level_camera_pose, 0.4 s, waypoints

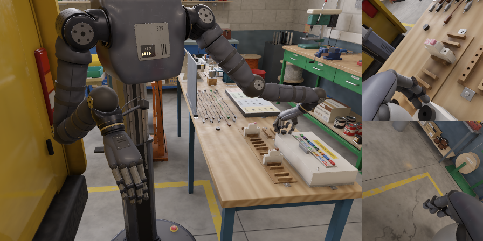R -123 423 548, 0 100 0, 56 0 -83, 96, tips 15 -12 123, 21 106 124, 4 106 125, -13 107 122, -28 104 102. L 496 575 1146, 0 100 0, 95 0 -32, 35, tips 15 -22 124, 24 -72 125, 6 -72 125, -10 -40 66, -21 -39 60. Base. Camera 664, 0 41 91, 100 0 0
R469606387500600500556500417096t500500500i500500500m500500500r500500500l500500500 L624644537500600500595500468035t500500500i500500500m500500500r500500500l500500500 B500500500

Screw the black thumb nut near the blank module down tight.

L624644537500600500593500463013t500489500i500511500m500512500
